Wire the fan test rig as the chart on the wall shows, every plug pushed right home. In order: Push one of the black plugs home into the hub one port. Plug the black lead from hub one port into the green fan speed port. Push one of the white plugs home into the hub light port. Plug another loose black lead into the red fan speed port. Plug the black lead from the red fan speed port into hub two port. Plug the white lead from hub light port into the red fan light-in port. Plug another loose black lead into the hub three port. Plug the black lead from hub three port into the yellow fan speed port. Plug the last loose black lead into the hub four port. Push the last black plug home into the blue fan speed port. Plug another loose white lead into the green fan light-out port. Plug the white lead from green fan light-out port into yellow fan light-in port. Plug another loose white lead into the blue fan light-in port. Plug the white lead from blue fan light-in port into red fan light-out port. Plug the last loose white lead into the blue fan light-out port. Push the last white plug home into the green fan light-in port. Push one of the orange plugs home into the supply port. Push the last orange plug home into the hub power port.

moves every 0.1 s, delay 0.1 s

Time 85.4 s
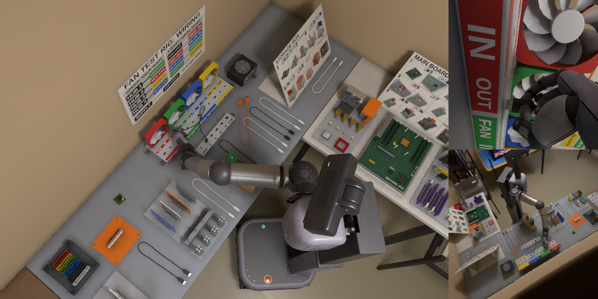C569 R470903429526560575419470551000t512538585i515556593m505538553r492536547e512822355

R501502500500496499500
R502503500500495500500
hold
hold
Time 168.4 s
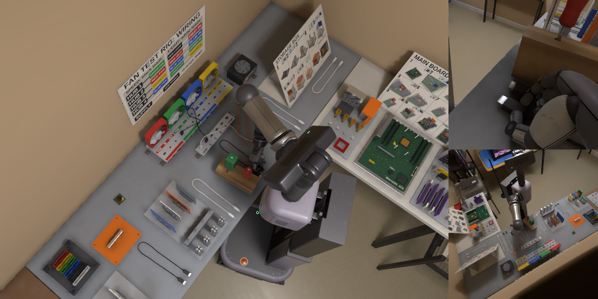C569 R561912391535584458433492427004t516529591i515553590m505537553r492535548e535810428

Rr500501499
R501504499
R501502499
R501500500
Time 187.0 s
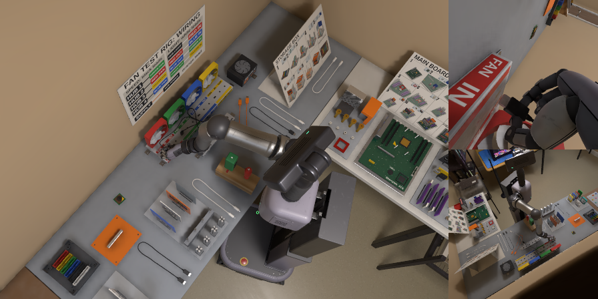C569 R448899406430549552439496421005t513525592i516547590m505538552r491537546e508804392

R497502497505506506500
R498502499
R499502499t505522487m500500501
R499501499500500501500
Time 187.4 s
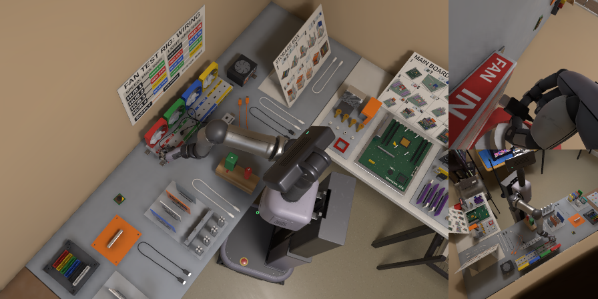C569 R446899406431541560434496425005t513525592i516547590m505538552r491537546e507808389

R499501499
R499501499
R500501499
R501501499
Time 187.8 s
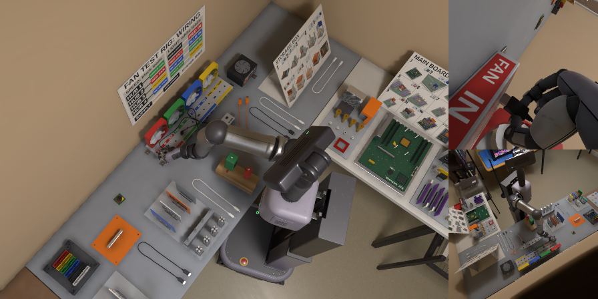C569 R446900406430540560434495425005t514525592i516547591m505538552r491537546e507809389

R501502499
R501502499t504523485i504484490
R501502499t504526482i504481488
Rt505528479i505479484
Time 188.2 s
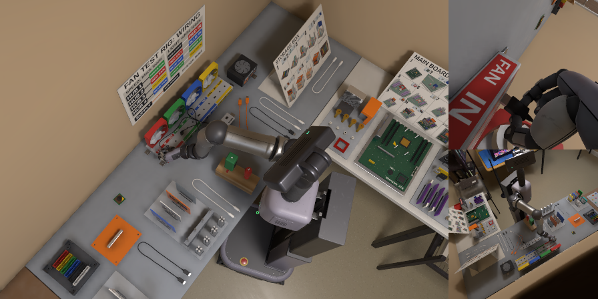C569 R446900406430540559434495425004t514526592i515547591m505538552r491537546e507810389

Rt506530476i506476480
Rt507531474i508473475
Rt507532471i508472471
Rt507532472
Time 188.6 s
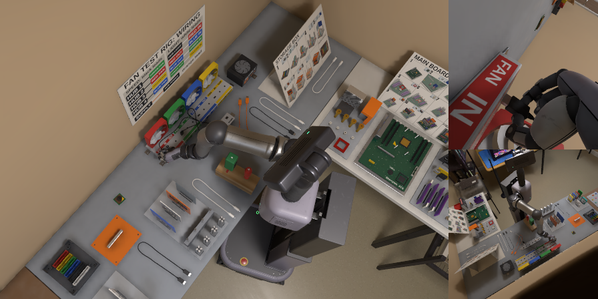C569 R446901406430540559434495425003t514528590i515549592m505538552r491537546e507810389

R501499499t507531473
R500496498t508529475
R501495498
R502495498t508527477i509467470
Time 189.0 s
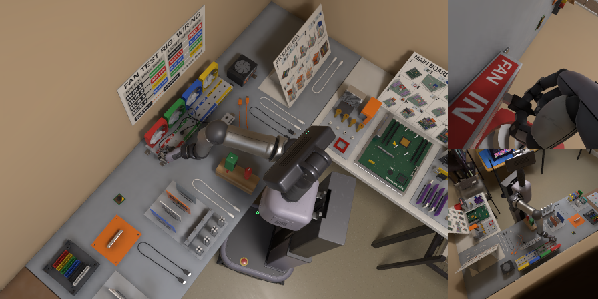C569 R446900406430540559434496425001t513532588i515552592m505538552r491537546e507809389

R503497499t505524482i509467471
R503499499t501515494i509466471m500500499
R502501500t498508499i505478483m500501499r500501499
R501502499t497505503i504484489r500500499
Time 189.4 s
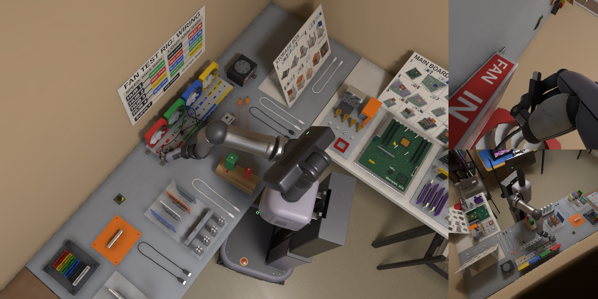C569 R447900406430540559434495425000t522546579i517539588m505538551r491537546e507809389

R500502499t497508499i504482485m500500501
R500502499i505481483r500500501
R501502499t497511494i505481479r500500501
hold
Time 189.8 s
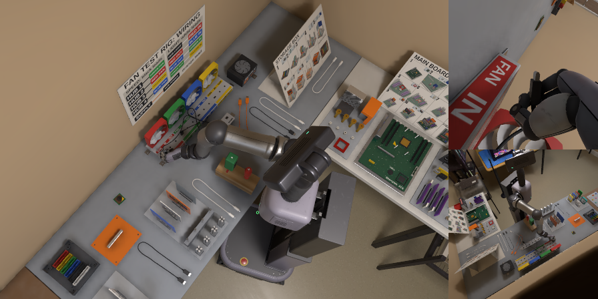C569 R447900406430540559434495425000t522546582i517539591m505538551r491537546e507809389

hold
Ri505480479
hold
Rt497510494
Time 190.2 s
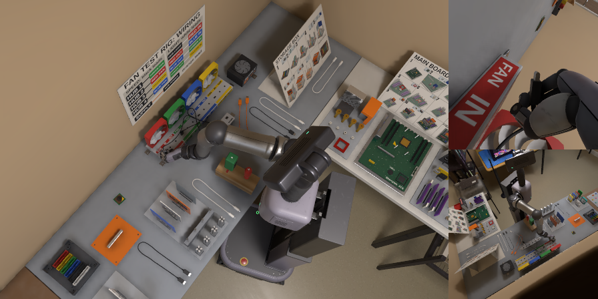C569 R447901406430540559434495425000t522548582i517538591m505538551r491537546e507810389

hold
R501499498499500501500m500500501
R501499496498500502500
R502500496i506480478
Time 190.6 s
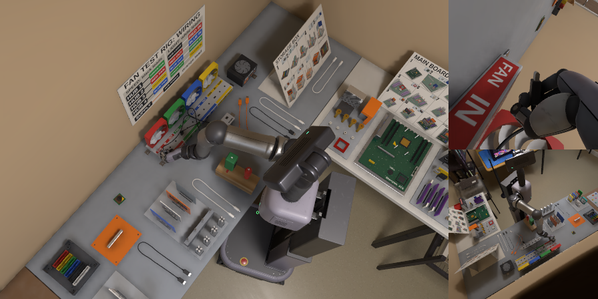C569 R447901406430540559434495425000t522548583i517538591m505538551r491537546e507810389

R501500497498500501500
R501501499498498501500
R501502500497497502500t497510493
R501504500497503503500
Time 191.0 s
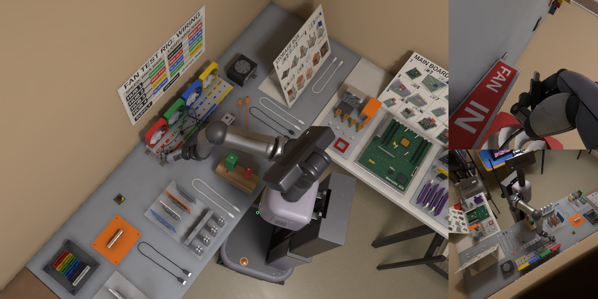C569 R447901405429541558434492425000t522548583i517538591m505538552r491537546e507811390

R500504500498510503500
R500503499498504502500
R501501499499494501500
R502501500499492501500
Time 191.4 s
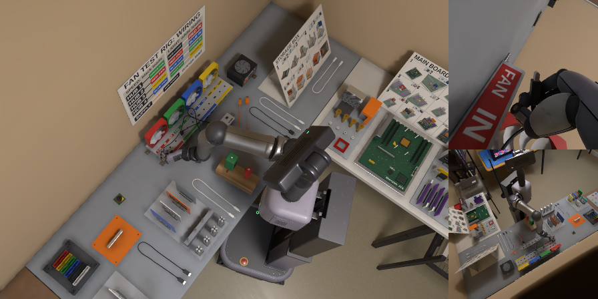C569 R447903405431540560431488429000t522548582i517538591m505538552r491537546e507813390

R501501500499497501500
R501501499499501500500
hold
hold
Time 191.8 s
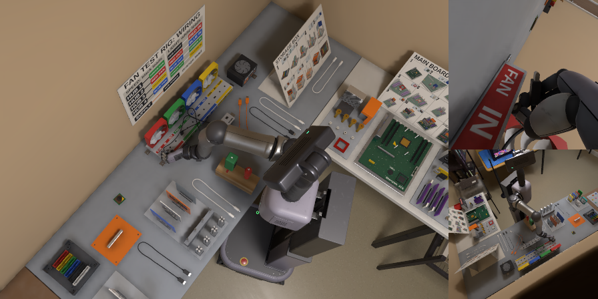C569 R447903405427540556435486425000t522548582i517538591m505538552r491537546e508814391

hold
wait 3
R500498499
hold
hold
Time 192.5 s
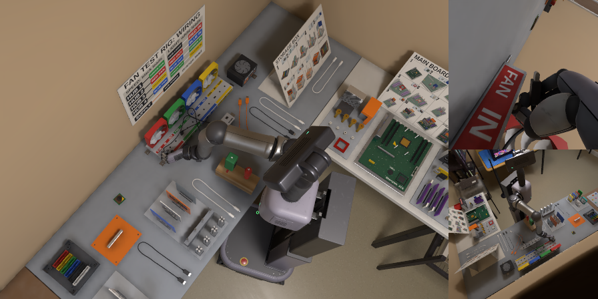C569 R447903405428540556434487426000t522548582i517538591m505538552r491537546e508814391

hold
R503494499498497498500
R506488498496493495500
R511481497494488491500
R517478495492483488500
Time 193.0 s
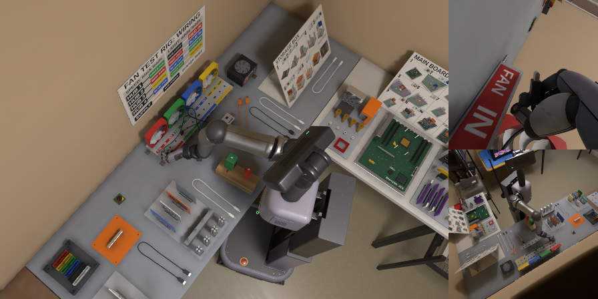C569 R448902405427543553436486424000t522548582i517538591m505538552r491537546e508812392

R525481492491481485500
R531487489491481484500t498511492i506480476
R533496487493483485500t499514489i507478472
R533503486494486487500t499516486i507477469
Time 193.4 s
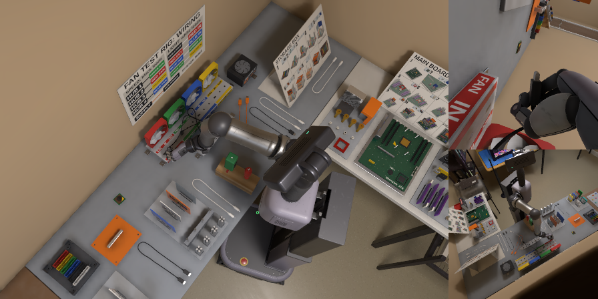C569 R455896402426558534451487414000t522548582i517538591m505538552r491537546e510800394

R531512487496489490500t500516485i508477467
R528519487497491493500t498513489i507478472
R524525489498494495500t491486509i499505501m500499503r500499503
R521527491499496497500m500498506r500498505
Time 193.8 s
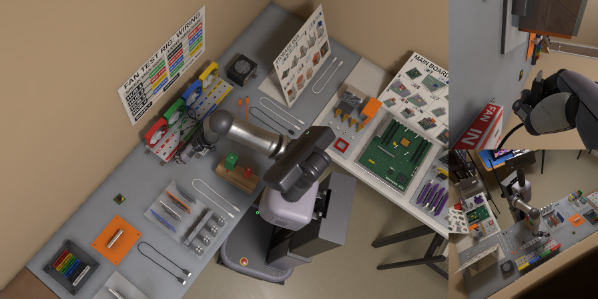C569 R465900397430569519462487409000t523552581i517537590m505538552r491537546e510799394

R516526493t492486509m500499507r500498506
R512523494500499499500m500499506r500498505
R508517496m500500505r500499504
R505510497
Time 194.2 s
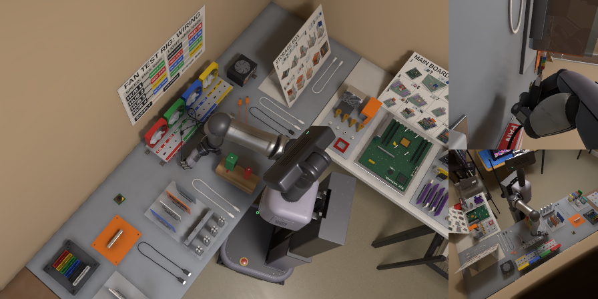C569 R471909394432571516465487407000t522549583i516541592m505536558r491534553e509806395

hold
Rm500501502
hold
hold
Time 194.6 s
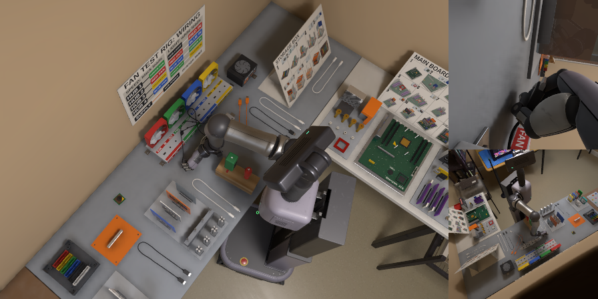C569 R472911393432571516465487407000t522549583i516541592m505536561r491534555e509809395

R501501499
R502502498r500500501
R502502498500499499500
hold
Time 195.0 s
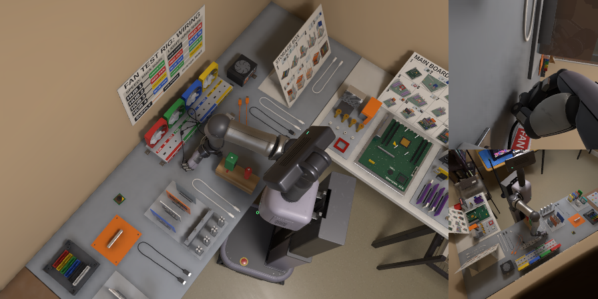C569 R472912393432571516465487407000t522548583i516541592m505537562r491534555e509809395

hold
R500499499500500500500
hold
hold
hold
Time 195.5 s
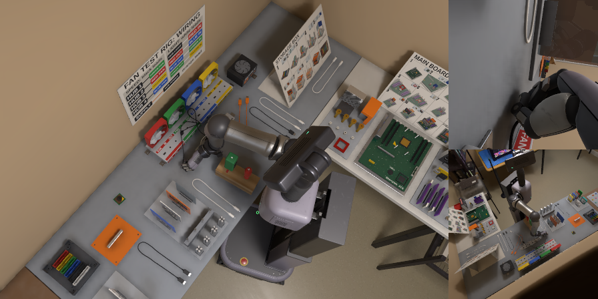C569 R472912393432572515465487407000t522548583i516541592m505537562r491534556e509809395

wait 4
R501499499i500502500
R501498499t494487508
Rt493480508i499510500
R500497499t493485508i499505500
Rt493479509i499511500
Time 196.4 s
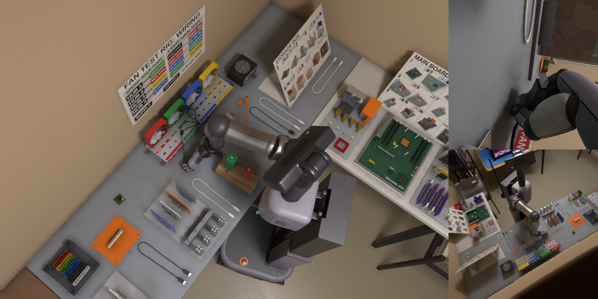C569 R472912393432572515465487407000t521544583i516545592m505537562r491534556e509809395

Rt494477506i499514498
Rt496480503i498514499
hold
Rt499494499
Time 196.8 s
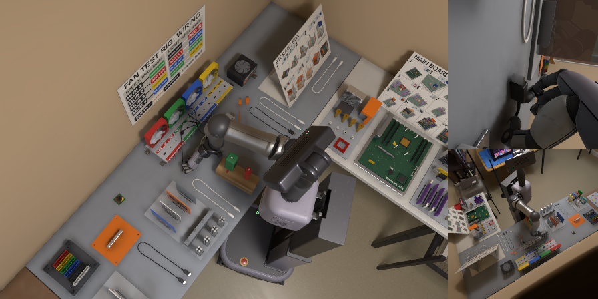C569 R472911393432572515465487407017t514519591i514560592m505537562r491534556e509808395

hold
hold
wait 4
R503499498500495496500t500501500i500499499
R506498496499490493500t501509498i502491497m500500499r500500499
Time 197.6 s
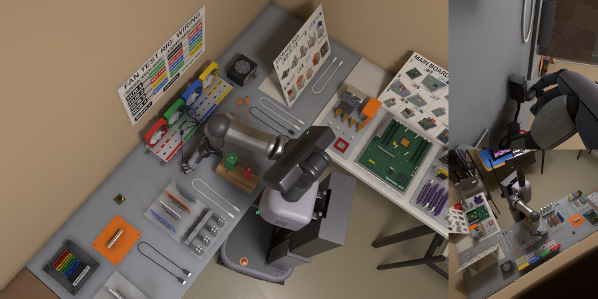C569 R472911393432572515465487407021t513516590i514562592m505537562r491534556e509808395

R508498494499487490500t500503500i500497500m500500501r501500500
R509498494499486489500t501508498i501492498m500500499r500500499
R512499497500490492500t502517494i503484493m500500497r500500498
R514500501t500500501i500498500m499500500r499500500
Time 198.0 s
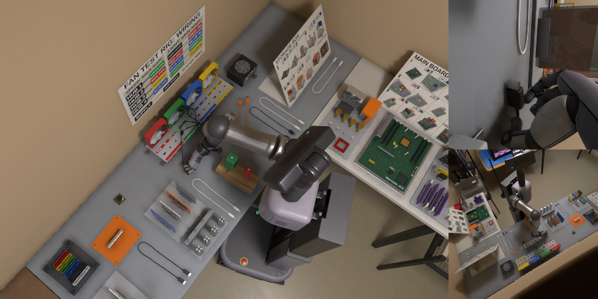C569 R475911391439579505478489403010t514523589i515555590m505537562r492534555e509807393

R513500506500498498500t499494502i498507503m500500501r500500501
R510499510t499489503i497512504m500500502
R506498513t500494502i499507502
R504497512t500498501i500502501
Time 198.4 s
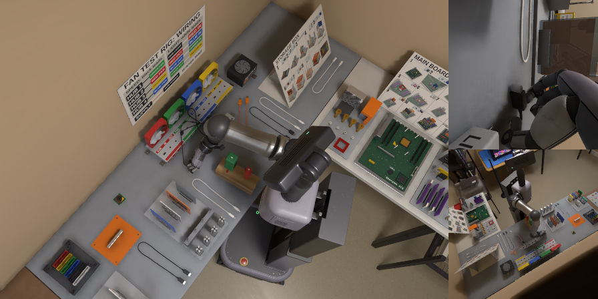C569 R479911393441581503480489403015t514520590i514559591m505537562r491534555e509806394

R502491508i500499500
R501486502
R500487499
hold
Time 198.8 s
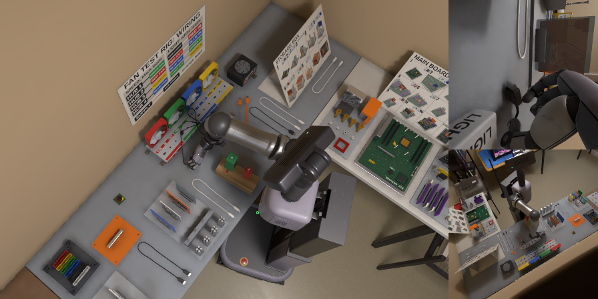C569 R480909396441581503480489403016t514519591i514559592m505537562r492534556e510805395

hold
hold
hold
hold
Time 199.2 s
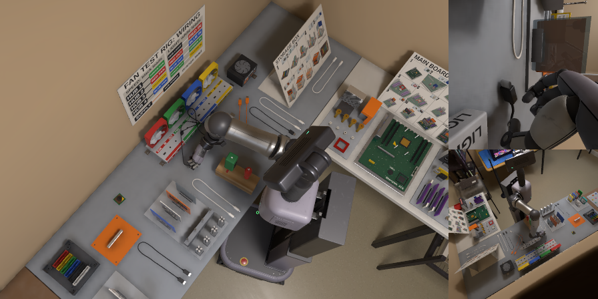C569 R480907396441581503480489403016t514519591i514559592m505537562r492534556e510803395

R502488501500500497500t500501500
R504476503500500494500i500499500
R508459508499500490500t500503499i500497499r500500499
R512449513499500486500t500501500i500499500r501500500
R521446523498499482500t501504499i501496499m500500499r500500499
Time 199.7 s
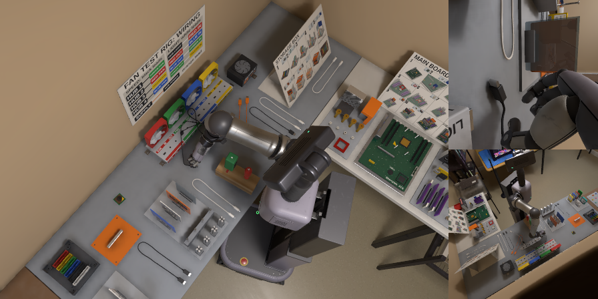C569 R480903396445583503480489403015t514520591i514558592m505537562r492534556e510797393

R530452534498499479500t501500500i500501500m500500501r500500501
R539467544498499478500i500501500
R545482551498499478500t500499500m500500501
R548492555498500478500
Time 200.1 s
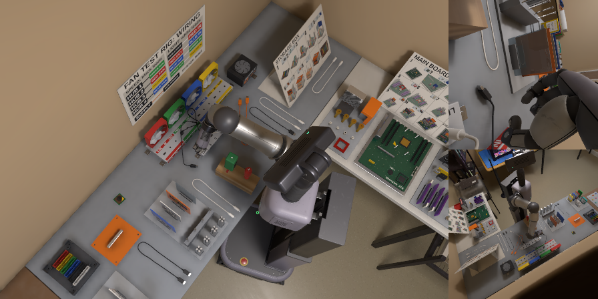C569 R490886406465594499479491403012t515522590i514557591m505537563r492534556e514784391

R549497556498500478500
R550501555498500478500
R549505553498500478500
R544515546498500479500
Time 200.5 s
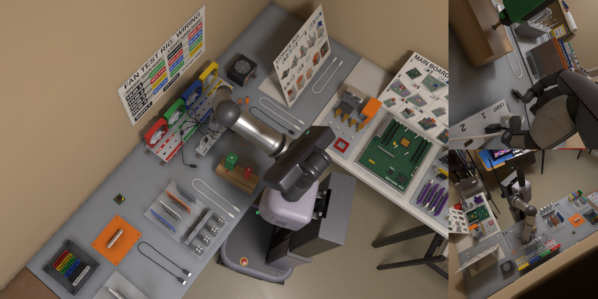C569 R506884422486599496477493403013t515522590i514558591m505537563r492534556e516789399

R537523537498500480500
R527528525498500483500
R518527515499500487500
R510519506
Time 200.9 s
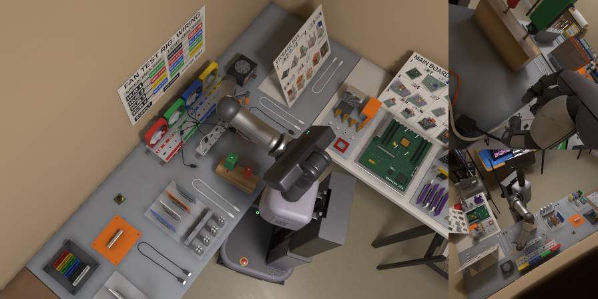C569 R522891437513599491476495403013t515522590i514558591m505537563r492534556e517801409

hold
hold
R500500499
hold
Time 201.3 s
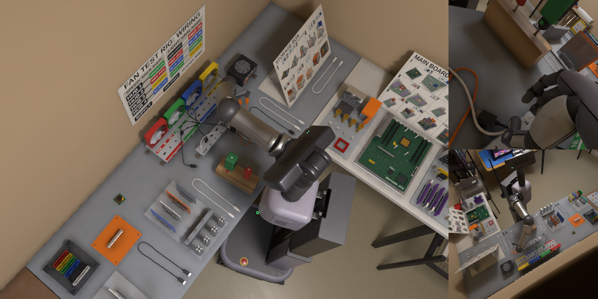C569 R525896439519598491475496403013t515522590i514558591m505537563r492534556e518807411

hold
R502507498
R504516497501500500500
R506526496
R506532495501500501500
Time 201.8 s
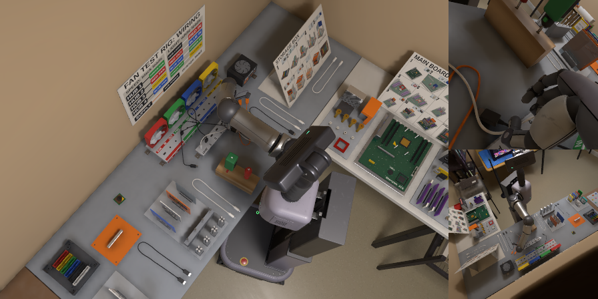C569 R526899439519598491475496403013t515522590i514558591m505537563r492534556e518808411

R506531496
R505527496501500501500
R504520498
R502513498
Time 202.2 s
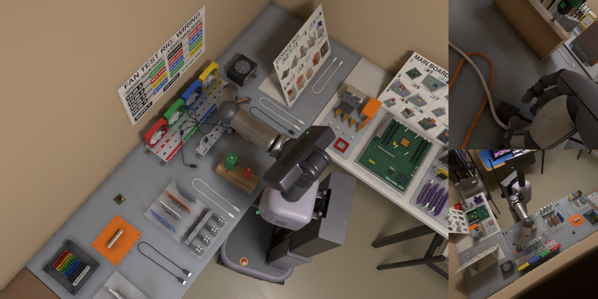C569 R527909438518598492475497403013t515522590i514558591m505537563r492534556e519815412

R501507499
hold
Rr500500499
Rt500504500i500496500
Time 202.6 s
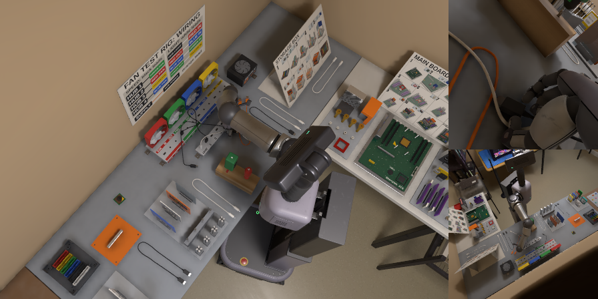C569 R528912438518598492475497403013t515522590i514558591m505537563r492534556e519818413

Rt500505500i500495500
hold
Ri501495500
Ri501495500
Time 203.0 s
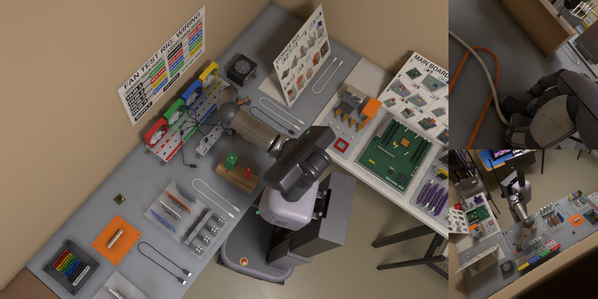C569 R528912438518598492475497403007t515526590i515553591m505537563r492534555e519818413

Rt500503498i501494497m500500499
Rt502518490i504482488m500500497r500500498
Rt505529479i507474477
Rt506532474i508472473m500500497r500500498
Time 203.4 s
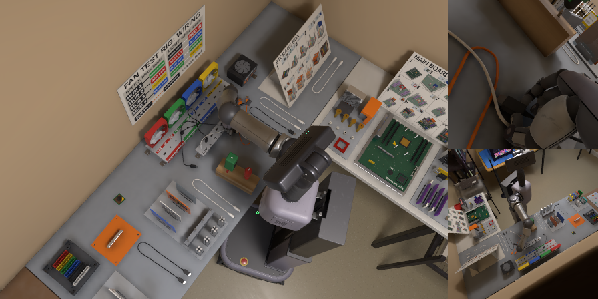C569 R528912438518598492475497403005t515526590i515551591m505537561r492534554e519818413

Rm500500497r500500498
Rt505532473r500500498
Rt505531472i508470472m500500497r500500498
Rr500500498
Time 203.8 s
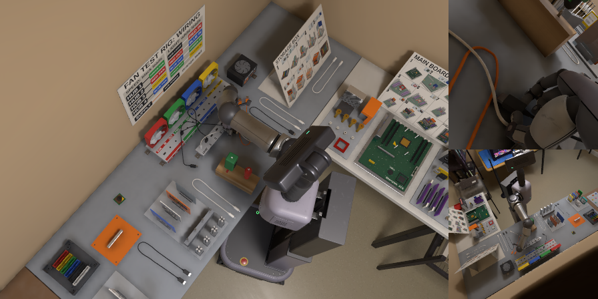C569 R528912438518598492475497403003t515529591i515553592m505537558r492534552e519818413

R501500499
Ri508468471m500500498r500500498
hold
R500500499
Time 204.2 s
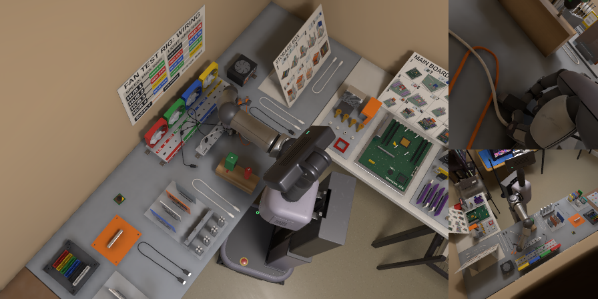C569 R528912438518598492475497403003t515530590i515554592m505537555r492534550e519818413

R500501499m500501498r500501498
hold
hold
hold
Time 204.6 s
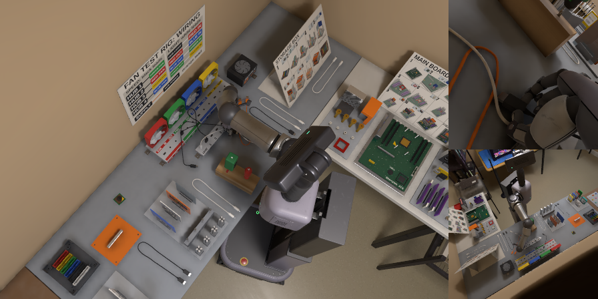C569 R528912438518598492475497403003t515530590i515554592m505538553r492535548e519818413

Rt506530474i508469473r500501499
Rt504524482i506473480m500499502r500500501
R501500499t501509495i502487494m500500505r500499504
Rt500495500i500501499m500499509r500498507
